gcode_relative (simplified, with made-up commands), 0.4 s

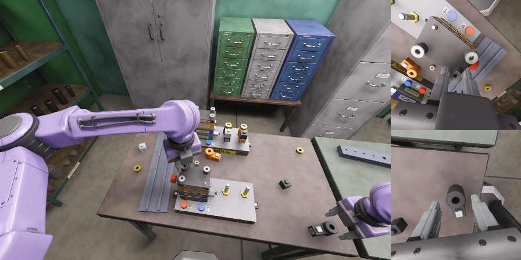R 288 -440 76, 0 0 -100, -98 -20 0, 54. L 390 63 207, 0 0 -100, -40 92 0, 26. Base. Camera 129 6 669, 67 5 -74, 8 -100 0

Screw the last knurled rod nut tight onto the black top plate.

T2 G91 G1 X0.0 Y-0.2 Z2.3 A0.0 B-0.1 C46.3 S26.1
